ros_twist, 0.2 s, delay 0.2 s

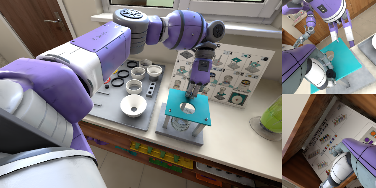R 264 -315 94, 98 21 0, 21 -98 0, 96, tips 15 -12 123, 21 106 124, 4 106 125, -13 107 122. L 519 183 165, 1 0 -100, 82 58 1, 23, tips 15 -28 125, 23 -65 125, 6 -66 125, -10 -43 55. Base. Head 50 46. Camera 149 61 500, 45 53 -72, 76 -65 0

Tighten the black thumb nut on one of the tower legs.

right_twist: {linear: {x: 0.000, y: 0.000, z: 0.000}, angular: {x: 0.00, y: 0.00, z: 0.00}}
right_gripper: {position: 0.096}
right_thumb: {thumb_x: 0.000, thumb_y: 0.000, thumb_z: 0.000}
right_index: {index_x: 0.000, index_y: 0.000, index_z: 0.000}
right_middle: {middle_x: 0.000, middle_y: 0.000, middle_z: 0.000}
right_ring: {ring_x: 0.000, ring_y: 0.000, ring_z: 0.000}
left_twist: {linear: {x: 0.002, y: -0.001, z: 0.003}, angular: {x: 0.03, y: 0.00, z: 2.06}}
left_gripper: {position: 0.029}
left_thumb: {thumb_x: 0.000, thumb_y: 0.000, thumb_z: 0.000}
left_index: {index_x: 0.000, index_y: 0.000, index_z: 0.000}
left_middle: {middle_x: 0.000, middle_y: 0.000, middle_z: 0.000}
left_ring: {ring_x: 0.000, ring_y: 0.000, ring_z: 0.005}
cmd_vel: {linear: {x: 0.000, y: 0.000}, angular: {z: 0.00}}
head: {pan: 0.00, tilt: 0.00}
